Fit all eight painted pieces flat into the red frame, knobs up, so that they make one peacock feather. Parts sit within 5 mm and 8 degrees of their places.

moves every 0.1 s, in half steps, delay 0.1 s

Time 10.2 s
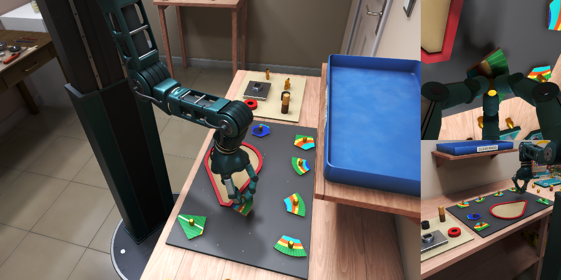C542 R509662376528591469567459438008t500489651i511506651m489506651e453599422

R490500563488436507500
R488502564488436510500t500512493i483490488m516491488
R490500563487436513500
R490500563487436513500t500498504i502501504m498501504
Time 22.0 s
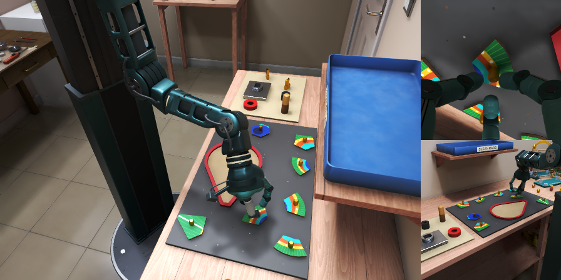C542 R518670372528596498510499600021t500481653i517510652m484509652e450600426

R500516500t500506500i496498501m504498501
Ri496497500m504498500
R498502501t500506500i494497500m505497500
Rt500506500i495497500m505497500
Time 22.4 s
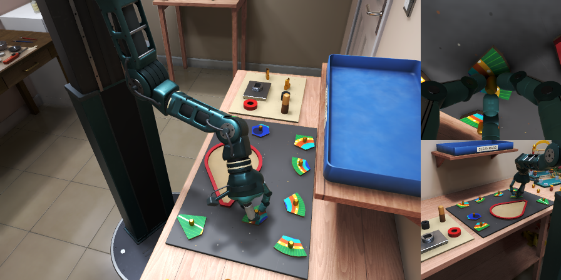C542 R518674372527596498510499600014t500486653i514508653m487508653e451600425

Rt500503499i496498498m504498498
R500502500t500507496i491495494m510494494
Rt500512492i485491489m515491489
Rt500513492i483490489m517490489
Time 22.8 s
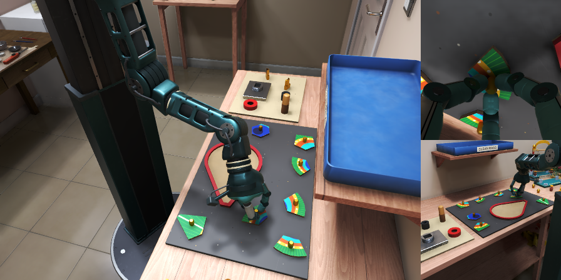C542 R518674372527596498510499600010t500487653i512507653m488507653e451600425

Ri484491490
R500492500m516491490
R500482500
R500470503
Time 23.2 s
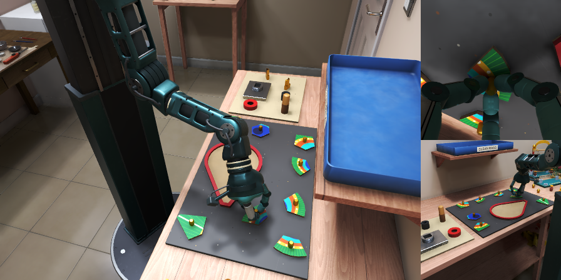C542 R518673372527596498510499600009t500488652i511507652m489506652e451600425

R498460507500502500500
R495458522496504501500
R489462543493504504500
R482476572491506502500
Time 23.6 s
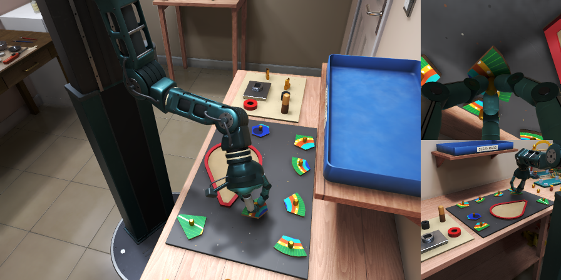C542 R518666373527596497511500599009t500488652i511507652m489506652e448601427

R476490593491510502500
R472498604496512501500
R470500608500510500500
R469504609506510498500
